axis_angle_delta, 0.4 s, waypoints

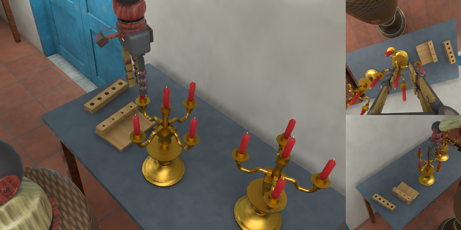R 453 130 1144, 7 -2 -100, 18 98 0, 37. Base. Camera 64 -450 1700, 48 53 -70, 77 -64 4

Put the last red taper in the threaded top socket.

position: -5.6 7.4 1.8; rotation: -0.19 -0.98 0.00 7.5; gripper: 5.0
base: 0.0 0.0 0.0
